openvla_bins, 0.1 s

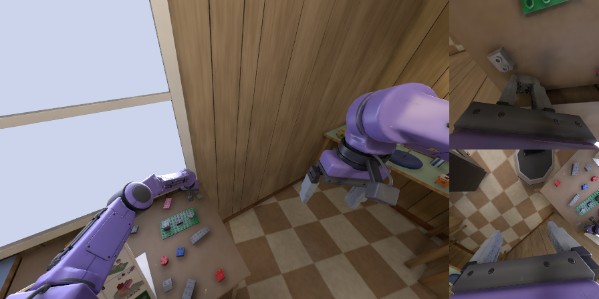R 242 114 351, 0 79 62, -99 -8 10, 94. L -197 258 931, -2 56 83, -100 3 -4, 31. Base. Camera 794, 0 -79 -61

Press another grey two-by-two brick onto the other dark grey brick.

128 128 128 128 128 128 255 127 122 120 128 131 130 53 128 128 128
